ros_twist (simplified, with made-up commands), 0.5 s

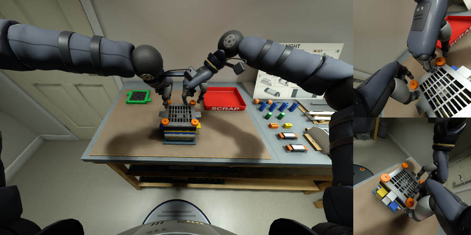R 500 -66 153, 0 0 -100, -20 98 0, 22, tips 15 21 125, 15 73 125, 7 44 74, -10 40 66, -21 39 60. L 502 36 153, 0 1 -100, -99 16 1, 21, tips 15 -22 124, 15 -72 125, 6 -43 74, -10 -41 65, -21 -39 59. Base. Head 0 48. Camera 129 0 466, 67 0 -74, 0 -100 0

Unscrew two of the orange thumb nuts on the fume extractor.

right_twist: {linear: {x: 0.000, y: 0.001, z: 0.001}, angular: {x: -0.01, y: 0.00, z: -1.63}}
right_gripper: {position: 0.022}
right_thumb: {thumb_x: 0.000, thumb_y: 0.000, thumb_z: 0.000}
right_index: {index_x: 0.000, index_y: 0.000, index_z: 0.000}
right_middle: {middle_x: 0.000, middle_y: 0.000, middle_z: 0.000}
right_ring: {ring_x: 0.000, ring_y: 0.000, ring_z: 0.000}
right_little: {little_x: 0.000, little_y: 0.000, little_z: 0.000}
left_twist: {linear: {x: 0.000, y: -0.002, z: 0.002}, angular: {x: -0.01, y: -0.01, z: -1.63}}
left_gripper: {position: 0.021}
left_thumb: {thumb_x: 0.000, thumb_y: 0.000, thumb_z: 0.000}
left_index: {index_x: 0.000, index_y: 0.000, index_z: 0.000}
left_middle: {middle_x: 0.000, middle_y: 0.000, middle_z: 0.000}
left_ring: {ring_x: 0.000, ring_y: 0.002, ring_z: 0.002}
left_little: {little_x: 0.000, little_y: 0.000, little_z: 0.000}
cmd_vel: {linear: {x: 0.000, y: 0.000}, angular: {z: 0.000}}
head: {pan: 0.00, tilt: 0.00}
